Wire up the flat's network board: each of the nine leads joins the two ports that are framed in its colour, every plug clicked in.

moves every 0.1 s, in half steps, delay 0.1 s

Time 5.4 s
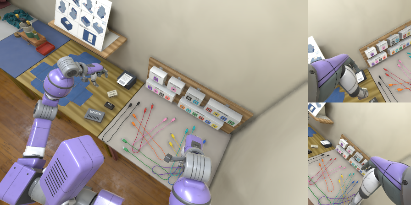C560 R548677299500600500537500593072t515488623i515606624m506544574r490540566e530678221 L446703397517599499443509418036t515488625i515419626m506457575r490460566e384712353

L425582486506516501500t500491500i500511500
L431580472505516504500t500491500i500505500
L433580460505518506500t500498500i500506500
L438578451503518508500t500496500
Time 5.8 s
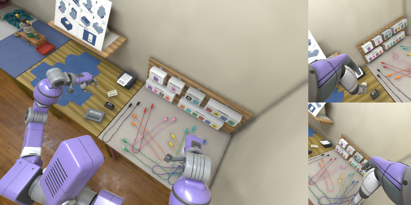C560 R548677298500600500537500593072t515488623i515606624m506544574r490540566e530678221 L429723392517599503432513428019t515477625i516429626m506457574r490460566e361735351

L445576444500518510500t501487497i501515496m500500499r500500499
L450576433500518513500t500498500i500501500m500499500r500500499
L456570431499518516500r500499500e430528460
L462564433498518514500t499505501i499494501r500500501
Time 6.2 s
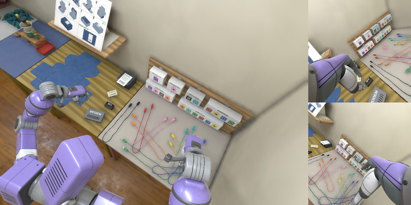C560 R548677298500600500537500593072t515488623i515606624m506544574r490540566e530678221 L418738379509600503423508437013t515473624i516434625m506456574r490460566e345744343

L469554438497516512500i499498500
L477538452496512511500m500501500
L484530462496510508500
L492516479
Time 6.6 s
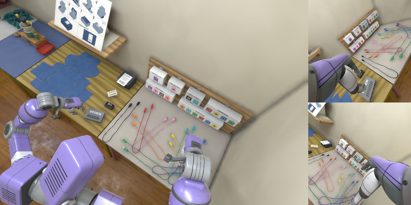C560 R548677298500600500537500593072t515488623i515606624m506544574r490540566e530678221 L412748369501600500417501445016t515475624i515432625m506456575r490460567e337746337

L497506492498502501500
hold
hold
B501500500
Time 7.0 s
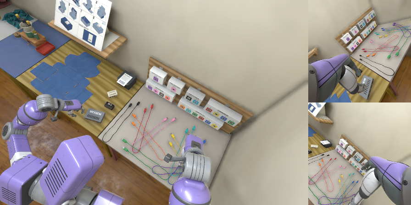C560 R548677298500600500537500593072t515488623i515606624m506544574r490540566e530678221 L412748367501600500416501445015t515475624i515432625m506457575r490460567e336747336

B509500504
B523499510
B539499517
B552498522
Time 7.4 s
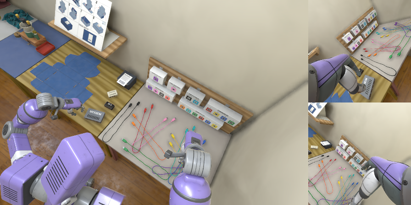C560 R549677308500600501535499594072t515488623i515606624m506544574r490540566e533678232 L411748374501600500418501443015t515475624i515432625m506457575r490460567e337747341

B557498524
B557498524
B550499521
B539499516
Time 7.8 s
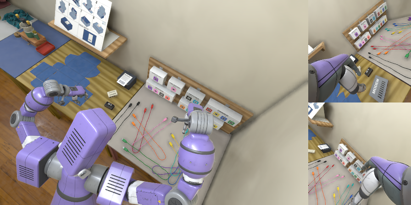C560 R554677340500600500528500596072t515488623i515606624m506544574r490540566e543678261 L412748396501600500422500438015t515475624i515432625m506457575r490460567e339747357

B522500509
hold
hold
hold
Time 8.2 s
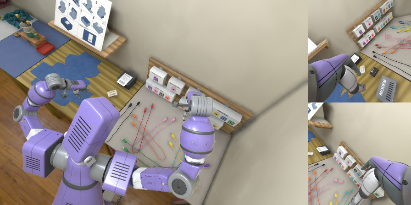C560 R554677347500600500527500596072t515488623i515606624m506544574r490540566e544678268 L411748400501600500423500437015t515475624i515432625m506457575r490460567e339747361

hold
hold
hold
hold
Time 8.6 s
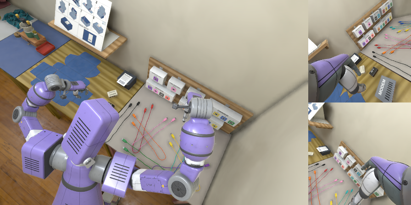C560 R554677347500600500527500596072t515488623i515606624m506544574r490540566e544678268 L411748400501600500423500437015t515475624i515432625m506457575r490460567e339747361

R519512496501508502500t500502501i500498501
R544526495500518503500t500507502i500493502
R568548491499528506500t500512501i500488501
R583562488500534507500t500513500i500489500
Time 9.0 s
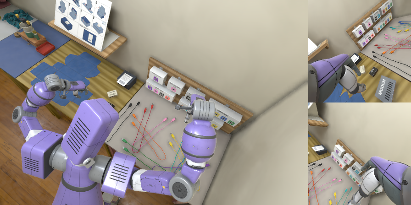C560 R562682345498600500537501593062t515494625i515597626m506544574r490540566e547681266 L411748400501600500423501437015t515475624i515432625m506457575r490460567e339747361

R589576486503538508500t500509500i500492499
R586580488502538506500i499491499
R580584490504538505500i499488500
R578586491504540505500t500502498i500487500
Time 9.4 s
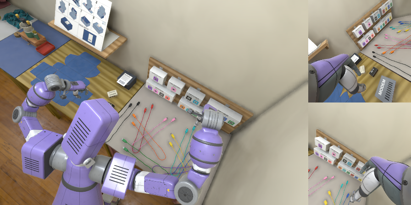C560 R580699343493600503561502579045t515504625i515583625m506544574r490540566e553694263 L411748400501600500423501437015t515475624i515432625m506457575r490460567e339747361

R574588492504540505500t500508499i500487500
R570592493504540505500t500510500i500489500
R564598495506540505500t500511500i500495500
R560602497508540504500t500511500i500496500
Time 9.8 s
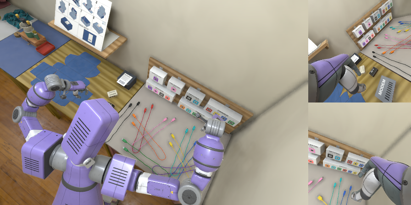C560 R594718342491599510581502558028t515514625i515570625m506544574r490540566e559710262 L411748400501600500423501437015t515475624i515432625m506457575r490460567e339747361

R552600503508538501500t500510500i500498500
R545600506508538501500t501504499i501493499e514648555
R539602508511538502500t502523494i504475492m500500498r500501498e499632546
R535604506511540502500t500503500i500501500m500500501r500501500
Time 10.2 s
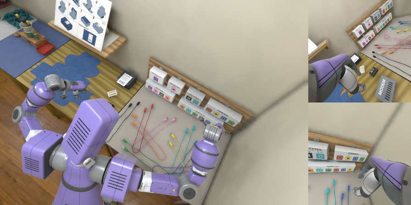C560 R604739344492598520594500534010t516527623i517559623m506544573r490540566e562738271 L411748400501600500423500436015t515475624i515432625m506457575r490460567e339747361

R526598508513538500500t501513497i501493497m500500499r500500499
R520598513514538499500t499492503i498514504m500500501r500499501
R513596518516536498500i498509502
R507592522516536498500t499492502r500500501
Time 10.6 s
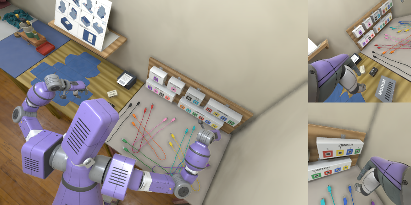C560 R609759347499595531600498508011t515529624i516565625m506544574r490540566e557756273 L411748400501600500423501437015t515475624i515432625m506457575r490460567e339747361

R499588526518536497500
R493588530520536497500
R488582534522534496500
R483582538522534496500
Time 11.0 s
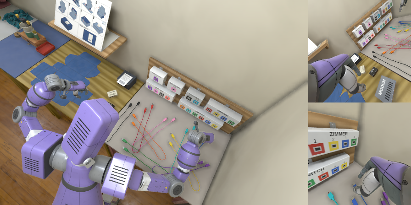C560 R608777353510590543598497482015t515526624i515568625m506544574r490540566e550770276 L411748400501600500423500437015t515475624i515432625m506457575r490460567e339747361

R477578542523532498500
R472580549525530496500
R473576548521526494500e456550531
R479572546516520495500e460538530
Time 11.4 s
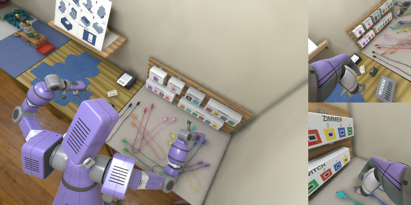C560 R604793363523581553592499462015t515526624i515568625m506544574r490540566e541782282 L411748400501600500423500437015t515475624i515432625m506457575r490460567e339747361

R488560537512512496500e471526524
R496546525
R501526512
R501508504
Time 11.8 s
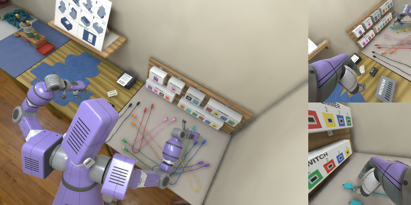C560 R602802369527578556590500457015t515526624i515568625m506544574r490540566e536786286 L411748400501600500423500437015t515475624i515432625m506457575r490460567e339747361

hold
hold
hold
R506506511
R510512523
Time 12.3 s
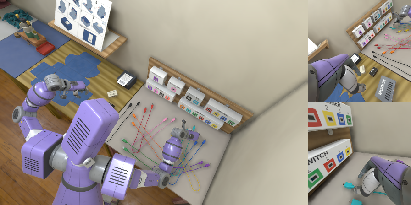C560 R603803369527578556590500457015t515526624i515568625m506544574r490540566e536786287 L411748400501600500423501437015t515475624i515432625m506457575r490460567e339747361

R512522533498500501500
R514526535
R512528526498498501500
R508526517
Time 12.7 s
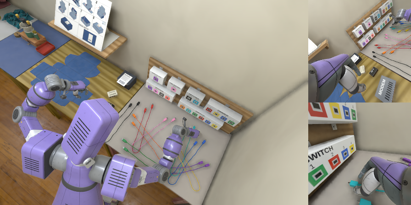C560 R605807375526579556590500457015t515526624i515568625m506544574r490540566e536785292 L411748400501600500423500436015t515475624i515432625m506457575r490460567e339747361

R504520509500500500500
R503512508
hold
R500504500
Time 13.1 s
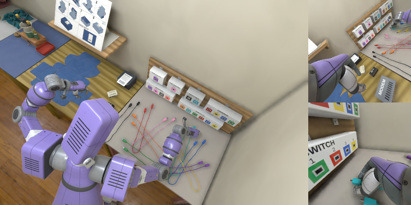C560 R606810377526579556590500457015t515526624i515568625m506544574r490540566e535785295 L411748400501600500423501437015t515475624i515432625m506457575r490460567e339747361

hold
Rt499506500i500495500
hold
Ri500495500
Rt499505500i500495500
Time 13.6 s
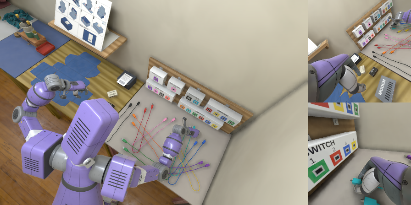C560 R606810377526579556590500457009t516530625i515565625m506544574r490540566e535785295 L411748400501600500423501437015t515475624i515432625m506457575r490460567e339747361

Rt499505500i500495500
Rt499505500i501494500
Rt499502499i500498499
Rt499507497i501493497m500500499r500500499
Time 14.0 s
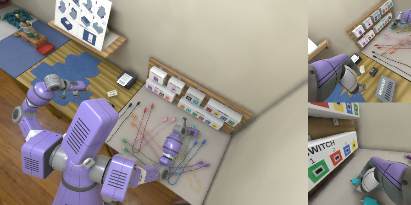C560 R606810377526579556590500457005t516533625i516561626m506544574r490540566e535785295 L411748400501600500423501437015t515475624i515432625m506457575r490460567e339747361

Rt500513495i502488495m500500497r500500497
Rt501517494i503485495
Rm500500497r500500497
Rt500516495i502486495m500500497r500500497
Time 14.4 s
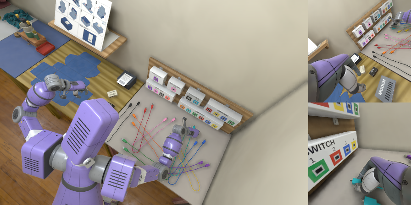C560 R606811377526579556590500457003t517534624i517560625m506544571r490540563e535785295 L411748400501600500423501437015t515475624i515432625m506457575r490460567e339747361

Rm500500497
Rm500500497r500500497
hold
Rm500500497r500501497
R501500502
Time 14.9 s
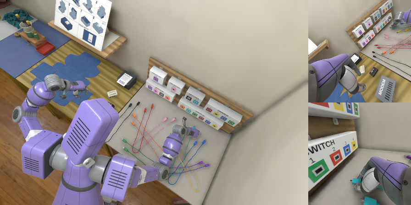C560 R606811377526579556590500457003t516534624i516560625m506544567r490541559e535785295 L411748400501600500423501437015t515475624i515432625m506457575r490460567e339747361

R500494500m500500497r500501498
R500482500
R502466499t501511497i502490497m500501498r500501498
R501454502t501506498i501494498
